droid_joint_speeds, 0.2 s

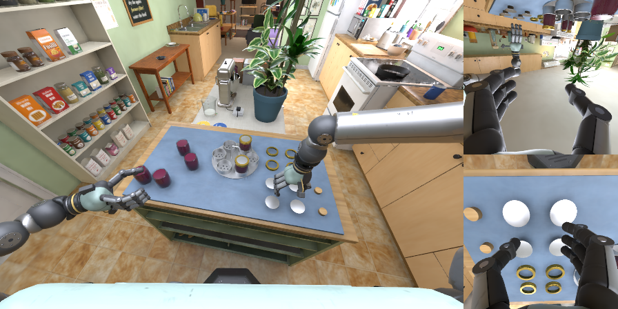R joints 111 44 -126 120 -64 3 77, 449 -228 981, 0 2 -100, 10 99 2, 70, tips 0 -44 145, 23 43 147, 0 43 147, -23 43 146. L joints 79 105 -121 120 15 51 -30, 394 298 1116, 44 -90 -2, 90 44 1, 84, tips 0 52 145, 23 -49 147, 0 -50 147, -23 -49 147. Torso joints 818. Base. Camera 133 2 1544, 67 1 -74, 1 -100 0

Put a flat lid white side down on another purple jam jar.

[-0.24, 0.60, 0.07, 0.30, -0.15, -0.38, -0.36, 0.44, 0.000, 0.000, 0.000, 0.000, 0.000, 0.000, 0.000, 0.000, 0.000, 0.000, 0.000, 0.000, 0.00, -0.01, -0.01, -0.01, 0.01, 0.00, 0.00, 0.33, 0.000, 0.000, 0.000, 0.000, 0.000, 0.000, 0.000, 0.000, 0.000, 0.000, 0.000, 0.000, 0.004, 0.000, 0.000, 0.00]
